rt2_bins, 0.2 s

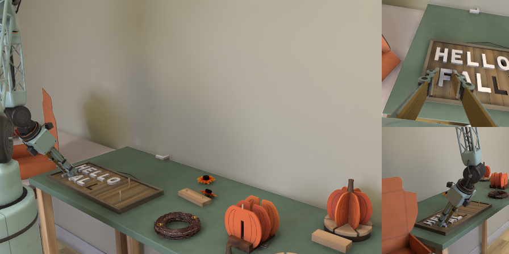R 498 367 46, 58 -1 -82, 0 -100 0, 39. Camera -455 -1296 760, 69 67 -28, 69 -73 -3

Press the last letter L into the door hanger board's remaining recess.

0 135 126 140 128 128 128 199
